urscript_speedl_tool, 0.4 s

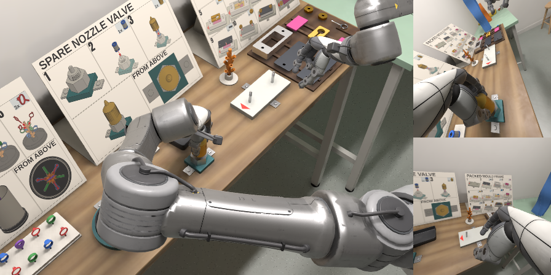R 224 845 875, -46 89 -7, -17 0 99, 19, tips 15 26 134, 17 76 135, 7 47 81, -10 44 71. L -19 962 757, 0 100 -1, -26 -1 -97, 28, tips 15 -28 134, 26 -72 135, 7 -73 135, -11 -47 60. Camera 1887, 0 78 63, 100 0 0

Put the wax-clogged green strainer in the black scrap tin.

speedl(in_tool([0.045, -0.021, 0.041, 0.03, 0.02, -0.06]), a=5) # right
rq_move(208) # right
set_thumb([0.000, 0.000, 0.000]) # right
set_index([0.000, 0.000, 0.000]) # right
set_middle([0.000, 0.000, 0.000]) # right
set_ring([0.000, 0.000, 0.000]) # right
speedl(in_tool([0.002, -0.001, -0.037, 0.02, 0.01, -0.01]), a=5) # left
rq_move(222) # left
set_thumb([0.000, 0.002, 0.002]) # left
set_index([0.000, 0.000, 0.000]) # left
set_middle([0.000, 0.000, 0.000]) # left
set_ring([0.000, 0.000, 0.000]) # left
